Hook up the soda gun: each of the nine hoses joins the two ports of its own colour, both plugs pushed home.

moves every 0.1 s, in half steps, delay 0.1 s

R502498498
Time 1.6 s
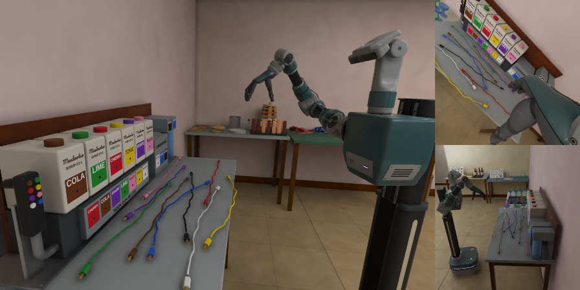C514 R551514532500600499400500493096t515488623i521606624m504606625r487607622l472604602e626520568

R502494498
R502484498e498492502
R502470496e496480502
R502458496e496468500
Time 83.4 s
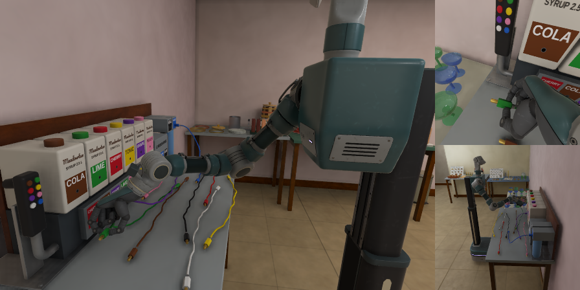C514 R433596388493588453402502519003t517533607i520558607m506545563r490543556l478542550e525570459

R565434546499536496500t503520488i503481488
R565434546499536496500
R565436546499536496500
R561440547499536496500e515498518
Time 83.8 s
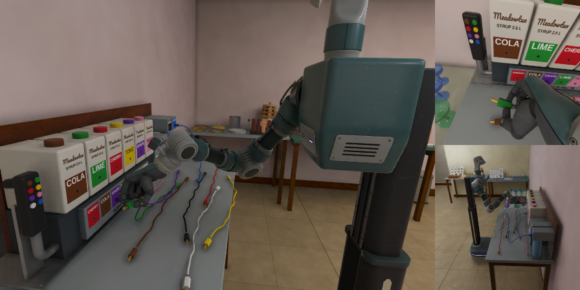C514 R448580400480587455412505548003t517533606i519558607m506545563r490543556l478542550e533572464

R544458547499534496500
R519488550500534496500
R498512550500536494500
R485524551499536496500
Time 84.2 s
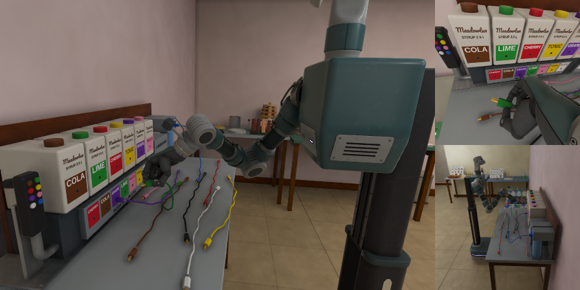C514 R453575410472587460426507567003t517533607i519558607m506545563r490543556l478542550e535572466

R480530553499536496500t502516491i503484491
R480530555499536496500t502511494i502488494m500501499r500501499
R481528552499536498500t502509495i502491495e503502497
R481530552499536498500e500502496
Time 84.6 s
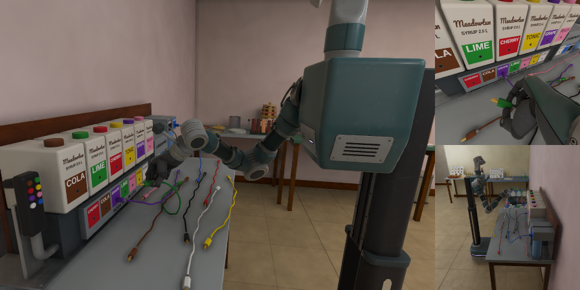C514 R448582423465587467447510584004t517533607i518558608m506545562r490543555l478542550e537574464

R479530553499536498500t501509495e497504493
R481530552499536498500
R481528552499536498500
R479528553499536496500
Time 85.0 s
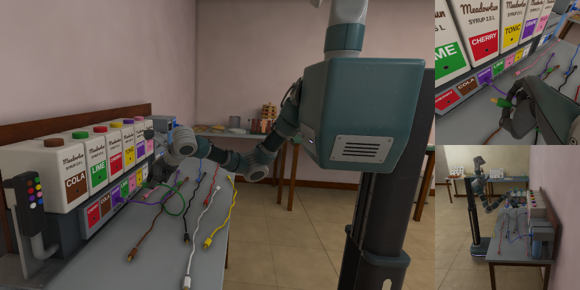C514 R443589435458588477472512595004t518533607i520558607m506546562r490544555l478542550e536575462

R479528553499536496500
R479526553499536498500
R472532551499534498500
R462540551499532498500e469488486
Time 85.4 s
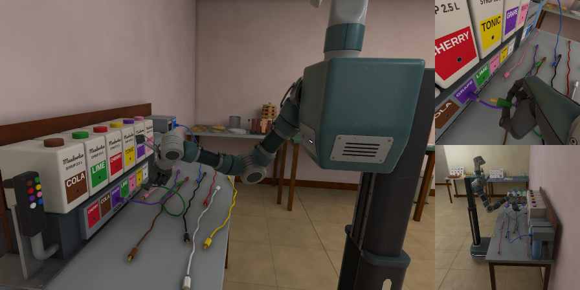C514 R437596449455589488502514599004t518533607i520558607m506546562r490544555l478542550e532574458

R455544545500524500500t501510494i501489495m500499501r500500501l500500501
R453542533500514500500t501512493i501488494
R459534522500508500500t502515491i501486492
R472524515t502517490i501484491
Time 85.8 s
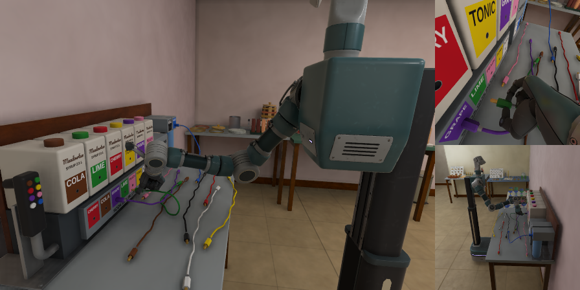C514 R428605457455589494515515598004t518533607i521558607m506545563r490544556l478542551e525571455

R484514508t502519488i502482489
Rt502518489i503483490
Rt501514492i503487493m500501499r500500499l500500499
Rt501510495i502490496
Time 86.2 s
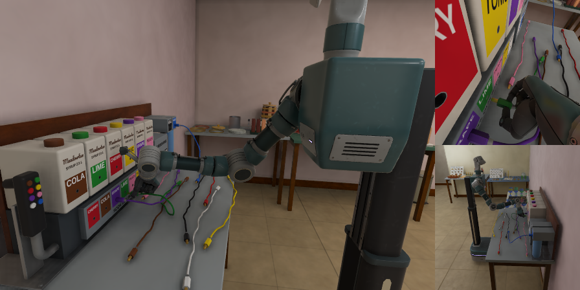C514 R424608459455589494516515598003t518533607i518558607m506545563r490544556l478542551e523571454

hold
Ri502490495
hold
R499498498500502500500
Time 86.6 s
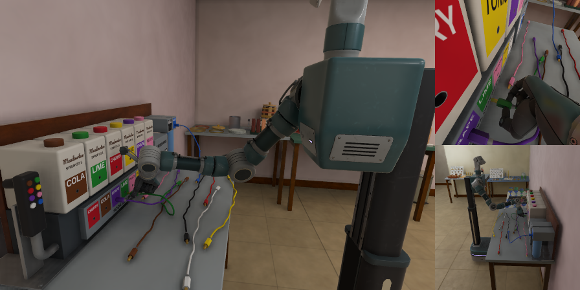C514 R424608459455589494516514598004t518533607i519558608m506546562r490543555l478542550e523571454

R494496500
R491496499
R491498499
R491498499
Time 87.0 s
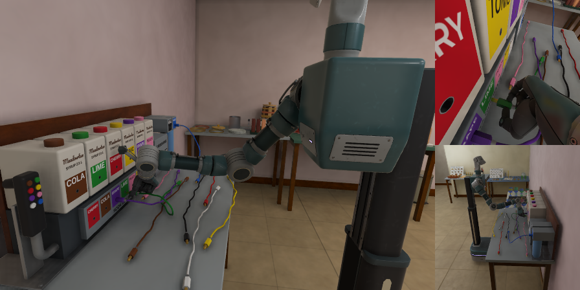C514 R423608459455589494517515598004t518533607i518558608m506546562r490543555l478542550e521570453

R491496499501502502500
R491494499500502506500
R489492500501500508500t501512493i502488494m500499501l501500501
R487492499502500510500t502515491i503485492
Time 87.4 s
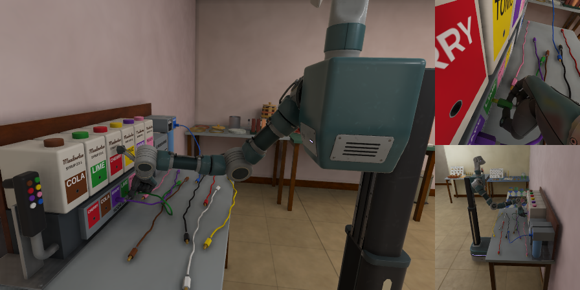C514 R421607459453588495517515597004t517533607i518558607m506546562r490543555l478542550e521569452

R489496498502502510500t502517490i503484491
R490498497502502512500t503519489i504482489
Rt503521487i504480487
R495494498
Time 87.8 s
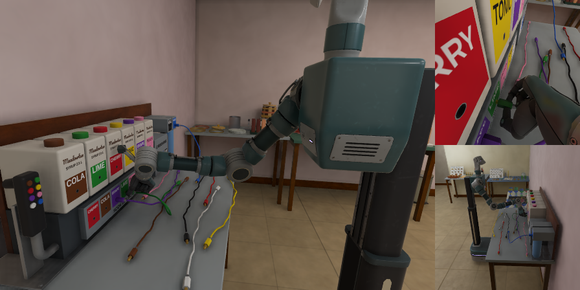C514 R419607460447584497517515597003t516533607i518558608m506545563r490544555l478542551e522570452

hold
hold
hold
R490494497
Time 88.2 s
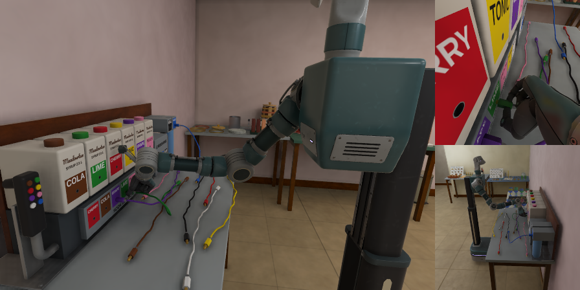C514 R419607460447585497517515597003t516533607i519558608m506545563r490544555l478542551e522570452

R484494498
R480494497
R479494495500500504500
R481494495
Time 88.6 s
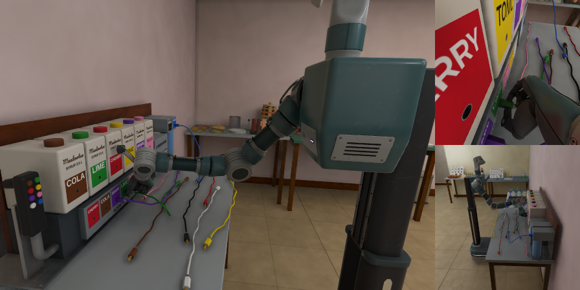C514 R417607460446584497518515597002t515534606i518558608m506545563r490544555l478542551e520569451

R481494496
R480494497501498502500
hold
hold
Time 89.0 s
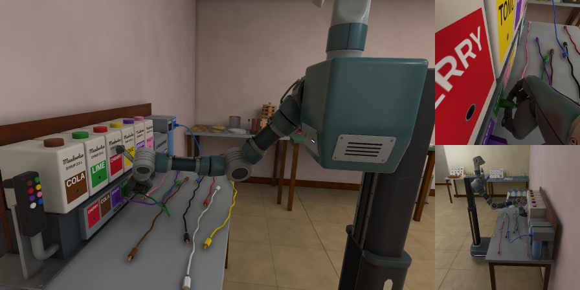C514 R417607460446584497518515597002t514535605i518559608m506545563r490544555l478542551e519569451

R495494498t506519489
R504494500t505513493i503486491m500500502r500498502l500499501
R506496500t503501499i500499497m500499506r500496504l501499503
R506492498t502492501i499509499m500497509r500499506l501498507
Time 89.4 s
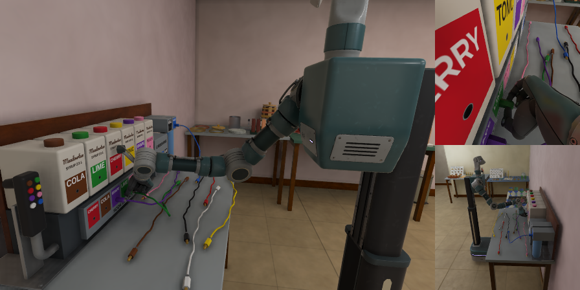C514 R417607459445584497517515597003t515534606i518561608m506544567r490541558l479541553e521570451

R515474499t502490502i499510500m500499509r500499509l500499505e506498517
R529456498500498500500t501490502i499509500r500500508l500499502
R541446489502486499500t500496500i499504500l500500502
R544442475503474501500r500500501
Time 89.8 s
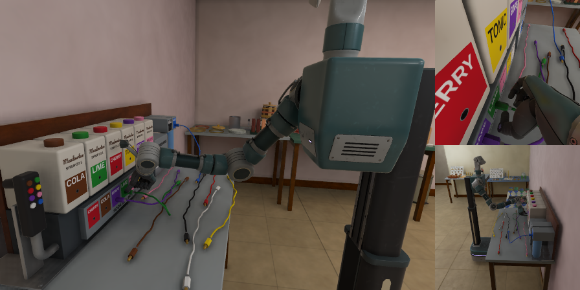C514 R422599459446584495513514598018t517524607i517570607m506543574r490540567l478540557e525571456

R538452466503468501500t500501499i500499500
R529464463504464500500l500500501
R526472462504462500500e526496535
R524472463504462500500
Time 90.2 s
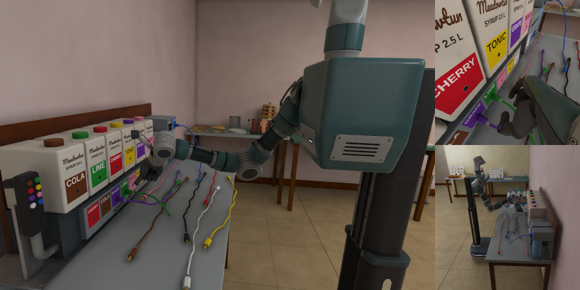C514 R430589450448584482483511598017t517525606i517569607m506543574r490540566l478540559e532572463

R524478463504462500500
R519486461504462500500l501499501
R515500460504464500500
R511512462503464501500
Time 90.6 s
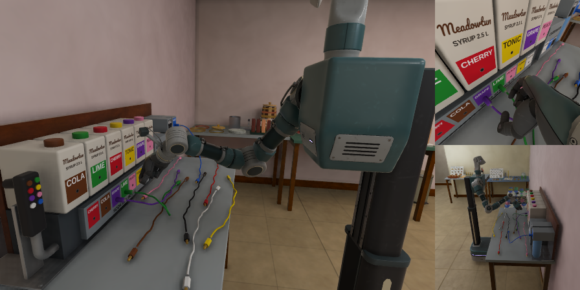C514 R434588441455584471457508590016t517525606i517569607m506543574r490540566l479539560e537571469

R508516460503462501500
R508518460504462500500
R508518460504464500500e511490524
R508518460503464501500
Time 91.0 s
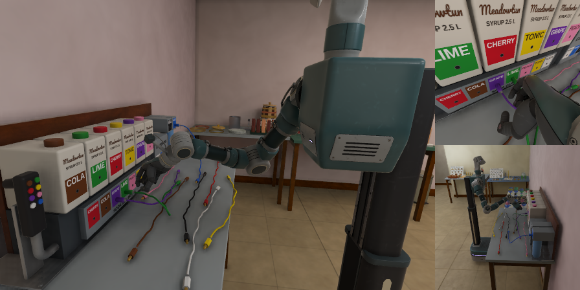C514 R436592434463585463436506577016t517525606i517569607m506543574r490540566l479539560e540570473

R508516460503462501500
R510518460504462500500
R508516460504464500500
R508518459504464500500
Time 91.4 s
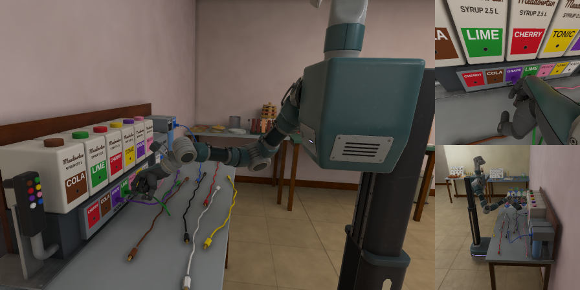C514 R438596425474586456417503556016t517525606i517569607m506543574r490540566l479539560e541568476

R508518460504462500500
R508520460503462501500
R510524453503464501500
R514530447504464500500
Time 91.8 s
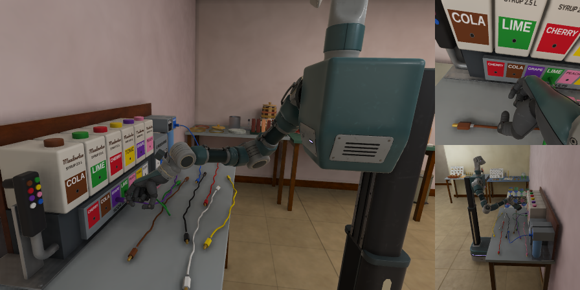C514 R440600416486587453405502531016t517525606i517569607m506543574r490540566l479539560e540566477

R517534444503468501500e488498496
R518536446503476501500e490502491
R516530458503482501500
R512520470502488499500
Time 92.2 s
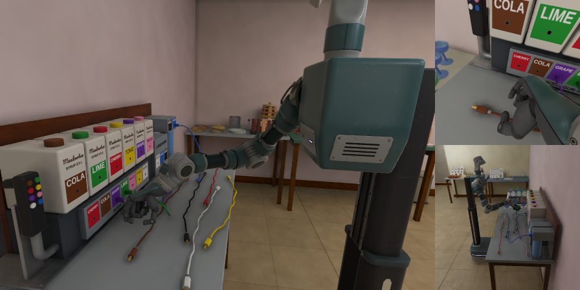C514 R444608405495588454401500511016t517525606i517569607m506543574r490540566l479539560e538567475

R506510483500494500500
hold
hold
hold
